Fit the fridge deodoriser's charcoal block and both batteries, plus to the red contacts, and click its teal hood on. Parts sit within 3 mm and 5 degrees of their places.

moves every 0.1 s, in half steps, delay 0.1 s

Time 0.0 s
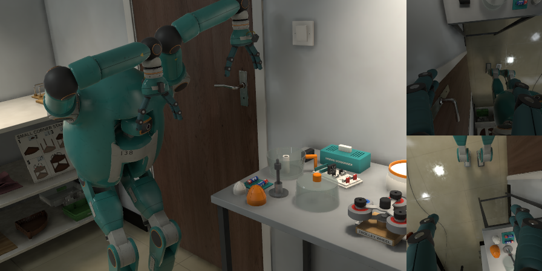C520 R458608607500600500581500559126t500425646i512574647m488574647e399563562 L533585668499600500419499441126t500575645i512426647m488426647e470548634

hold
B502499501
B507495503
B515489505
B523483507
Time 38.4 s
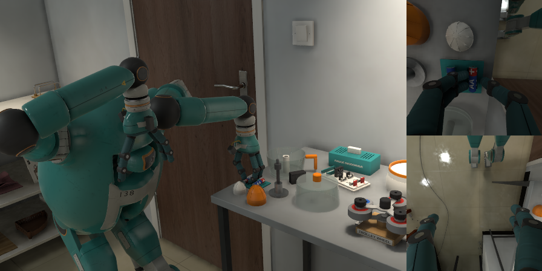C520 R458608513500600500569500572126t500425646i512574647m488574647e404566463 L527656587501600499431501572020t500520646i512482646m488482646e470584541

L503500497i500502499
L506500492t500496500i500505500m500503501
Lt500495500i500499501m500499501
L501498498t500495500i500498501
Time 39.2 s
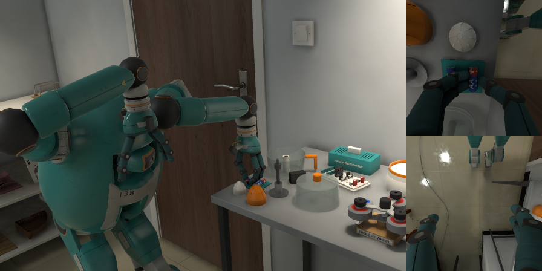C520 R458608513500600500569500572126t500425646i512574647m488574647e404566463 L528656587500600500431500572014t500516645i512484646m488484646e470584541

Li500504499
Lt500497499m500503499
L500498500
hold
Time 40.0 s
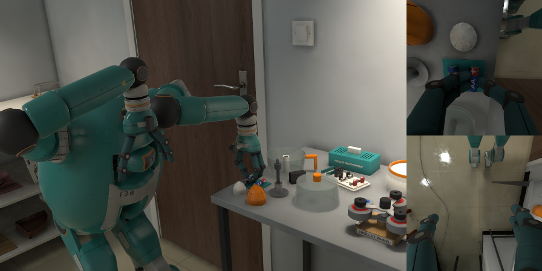C520 R458608513500600500569500572126t500425646i512574647m488574647e404566463 L528655587500600500431500572010t500513644i512486646m488487646e469582541

L510422499500490500500t500493498
L520410496500482500500i500505498e502444512
L530414495500472500500i500506498m500505498e512448513
L539426492500466500500m500506498e522460512
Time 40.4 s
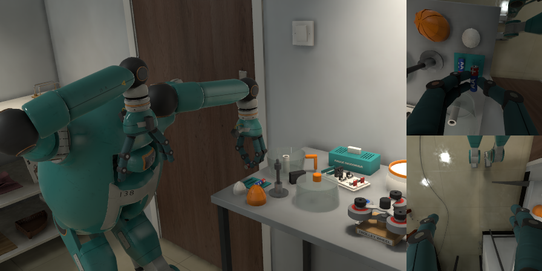C520 R458608513500600500569500572126t500425646i512574647m488574647e404566463 L531637586501600499424501565009t500513645i512487646m488487646e470571544

L550440491501462502500t500493497e538474509
L561448488500462500500e547480509
L571464487500464500500e555486508
L575474486500464500500
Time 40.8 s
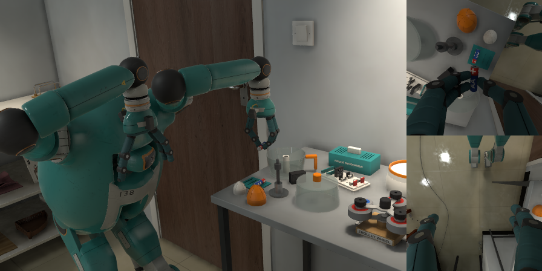C520 R458608513500600500569500572126t500425646i512574647m488574647e404566463 L543625584500600500409500542008t500513645i512487646m488487646e479567546

L579484484500464500500
L579494484500464500500
L581500484499462498500
L581500486499462498500
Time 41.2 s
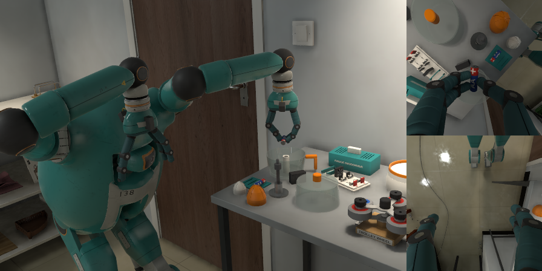C520 R458608513500600500569500572126t500425646i512574647m488574647e404566463 L560622581499600500401499516008t500513645i512487646m488487646e494569548

L581502486500464500500
L581504484500464500500e566508526
L579510484499462498500
L577516485499462498500
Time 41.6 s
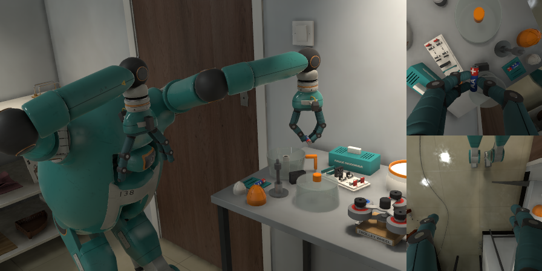C520 R458608513500600500569500572126t500425646i512574647m488574647e404566463 L577623577499600500401499489008t500513645i512487646m488487646e508571553

L575526486499464498500
L571536485499464498500
L559548488498464499500
L545558490498466499500
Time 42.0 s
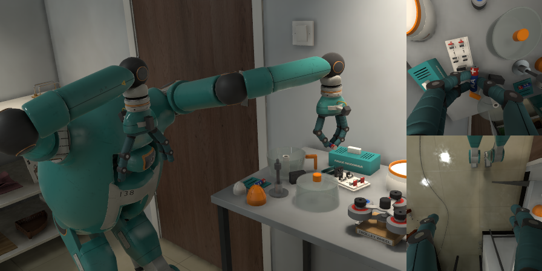C520 R458608513500600500569500572126t500425646i512574647m488574647e404566463 L593629574500600500407500462008t500513645i512487646m488487646e521578560

L530556495499474498500e524532511
L516546497499486498500e512520505
L506530498
L502520499500498500500
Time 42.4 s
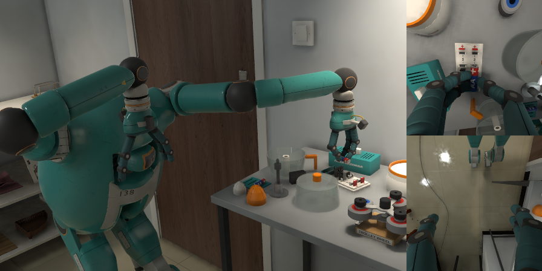C520 R458608513500600500569500572126t500425646i512574647m488574647e404566463 L599640573500600500415500448008t500513645i512487646m488487646e525584561

L499508498
L500506500
hold
hold
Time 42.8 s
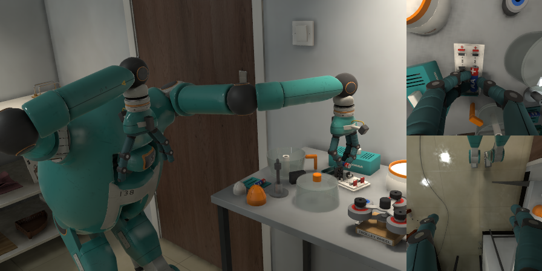C520 R458608513500600500569500572126t500425646i512574647m488574647e404566463 L599642573500600500415500447008t500513645i512487646m488487646e525585561

hold
L506514486
L511530476500498500500
L511540476
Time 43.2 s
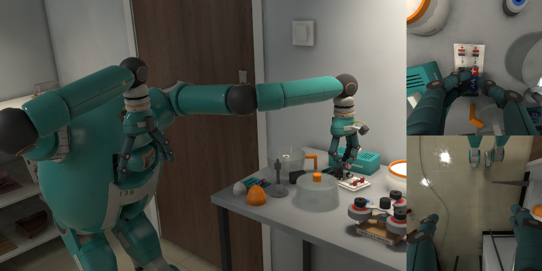C520 R458608513500600500569500572126t500425646i512574647m488574647e404566463 L600644571500600500415500447008t500513645i512487646m488487646e526587562

L508536485
L504528493
L501520498t500495498i500505499m500504499
Lt500498499i500502499m500501499
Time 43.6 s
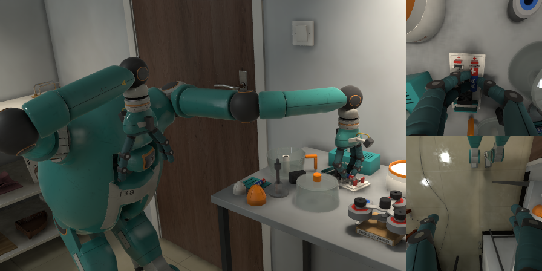C520 R458608513500600500569500572126t500425646i512574647m488574647e404566463 L601651569500600500415500447008t500513645i512487646m488487646e527591562

L500504500t500501500i500499500m500499500
Lt500502500i500498500m500498500
Lt500503500i500497500m500497500
hold
hold
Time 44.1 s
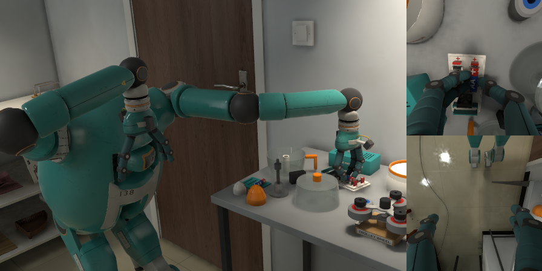C520 R458608513500600500569500572126t500425646i512574647m488574647e404566463 L601652569500600500415500447014t500515645i512484646m488484646e527591562

Lt500502500
L500498500
L500492500
L500484500t500497500i500504500m500503500
L502482499m500504500
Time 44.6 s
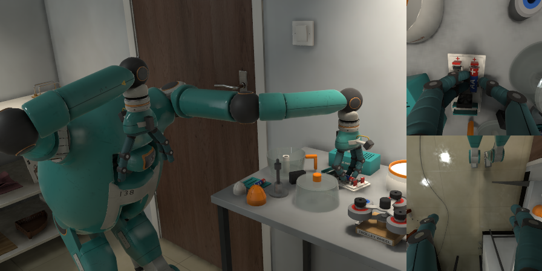C520 R458608513500600500569500572126t500425646i512574647m488574647e404566463 L601651568500600500415500447017t500517645i512483646m488483646e526590562

L504484499500502500500i500504500m500504500
L504490499t500496500i500504500m500504500
L502498499i500504500m500504500
L500506500t500496500i500504500m500504500
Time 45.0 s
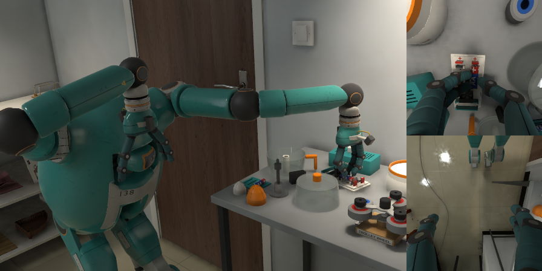C520 R458608513500600500569500572126t500425646i512574647m488574647e404566463 L602648568500600500415500447008t500513645i512488646m488488646e527589562

L500510500t500496500i500505500m500504500
L500512500i500505500m500504500
L500514500t500496500i500505500m500505500
L500514500t500501500i500501500m500499500
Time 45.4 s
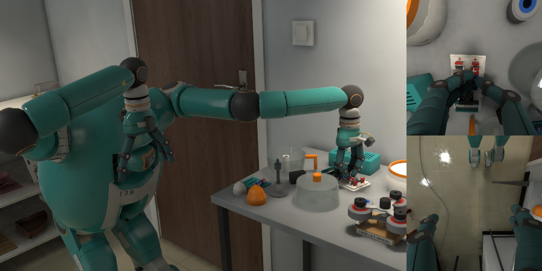C520 R458608513500600500569500572126t500425646i512574647m488574647e404566463 L602650568500600500415500447000t500509645i512493647m488492646e527591562

L500518500t500498499i500502499m500501499e500502500
L500522500t500496498i500504498m500503498
L500520500
L498524501i500503499
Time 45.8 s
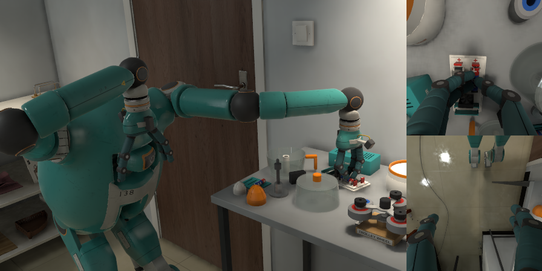C520 R458608513500600500569500572126t500425646i512574647m488574647e404566463 L602651568501600500415500447000t500509644i512493646m488492646e527591562

L500526500
L500528500
hold
hold
L500508500
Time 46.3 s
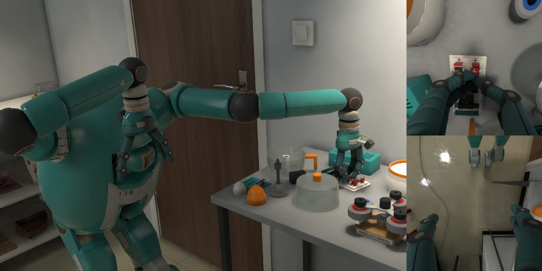C520 R457608513500600500569500572126t500425646i512574647m488574647e404566463 L602651568501600499415501447000t500509644i512493646m488493646e527591562

L500490500501498502500t500497499m500502499
L500470500t500499500i500501500m500501500
L496452501500500500500t500502500i500499500m500499500
L485438505500510500500t500511501i500489500m500490501
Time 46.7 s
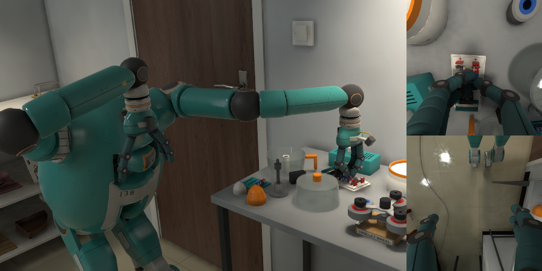C520 R458608513500600500569500572126t500425646i512574647m488574647e404566463 L602646568500600500415500447000t500507644i512494646m488494645e527588562

L469434509500518500500t500520501i500480500m500481501e472458483
L442444516502524499500t500526501i500474500m500474501e448454466
L417462521500528500500t500524501i500475501m500475501
L403480525500530500500
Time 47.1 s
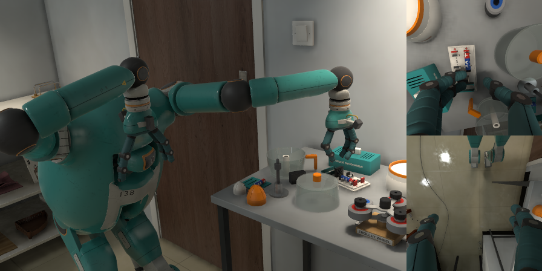C520 R458608513500600500569500572126t500425646i512574647m488574647e404566463 L590635572501600499408500462044t500532645i512471646m488471647e516579556

L400492528501530502500
L408506526502526501500i500496500e429488467
L419512523502522501500e437496473
L443514517501518502500m500499500e459502483
